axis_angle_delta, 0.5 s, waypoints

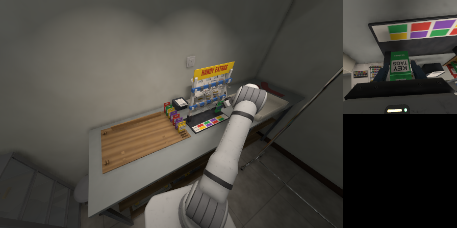R 642 -466 122, 56 14 -82, -24 97 0, 61. Base. Head -14 41. Camera 6 129 715, 73 -18 -66, -24 -97 0

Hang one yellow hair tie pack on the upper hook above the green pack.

position: -5.5 -0.2 2.6; rotation: -0.97 0.23 -0.09 5.9; gripper: 7.8
base: 0.0 0.0 0.0
head: -0.1 0.0
